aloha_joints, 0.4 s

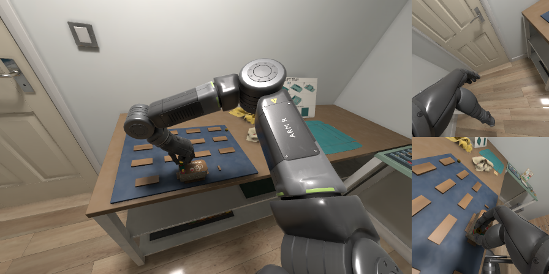R joints 128 28 -124 101 106 -104 170, 463 -225 73, 0 0 -100, -31 -95 0, 10, tips 15 34 124, 24 60 125, 6 60 125, -10 43 56, -22 42 51. L joints 136 85 -81 105 92 -98 20, 405 450 288, 0 0 -100, -100 0 0, 96, tips 15 12 123, 21 -106 124, 4 -106 125, -13 -107 122, -28 -104 102. Torso joints 177. Base. Head -38 30. Camera 152 -54 470, 59 -53 -61, -60 -79 11
[2.372, 1.488, -1.409, 1.838, 1.608, -1.712, 0.353, 1.00, 0.015, 0.012, 0.123, 0.021, -0.106, 0.124, 0.004, -0.106, 0.125, -0.013, -0.107, 0.122, -0.028, -0.104, 0.102, 2.231, 0.484, -2.160, 1.759, 1.843, -1.815, 2.969, 0.11, 0.015, 0.034, 0.124, 0.024, 0.060, 0.125, 0.006, 0.060, 0.125, -0.010, 0.043, 0.056, -0.022, 0.042, 0.051, 0.177, 0.000, 0.000, 0.000, -0.658, 0.527]

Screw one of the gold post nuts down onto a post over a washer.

[2.372, 1.488, -1.409, 1.837, 1.608, -1.712, 0.352, 1.00, 0.015, 0.012, 0.123, 0.021, -0.106, 0.124, 0.004, -0.106, 0.125, -0.013, -0.107, 0.122, -0.028, -0.104, 0.102, 2.232, 0.484, -2.160, 1.759, 1.843, -1.814, 2.967, 0.17, 0.015, 0.031, 0.124, 0.024, 0.063, 0.126, 0.006, 0.063, 0.125, -0.010, 0.043, 0.056, -0.021, 0.042, 0.051, 0.177, 0.000, 0.000, 0.000, -0.657, 0.528]
